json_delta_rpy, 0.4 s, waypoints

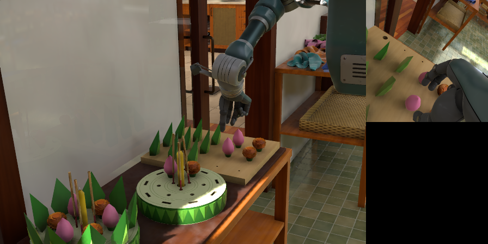R 454 -211 141, 17 1 -99, 6 -100 0, 45, tips 15 17 124, 24 77 125, 6 76 125, -9 40 66, -21 39 59. Base. Camera -67 937 601, 47 -81 -34, -87 -49 -4

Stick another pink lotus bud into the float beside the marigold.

{"arm": {"position": {"x": 0.5, "y": -12.2, "z": -75.6}, "rotation": {"roll": -0.4, "pitch": 0.1, "yaw": -3.5}, "thumb": {"thumb_x": 0.2, "thumb_y": 0.2, "thumb_z": 0.0}, "index": {"index_x": 0.0, "index_y": 0.1, "index_z": 0.0}, "middle": {"middle_x": 0.0, "middle_y": -0.5, "middle_z": 0.0}, "little": {"little_x": 0.2, "little_y": -0.1, "little_z": 0.0}}}
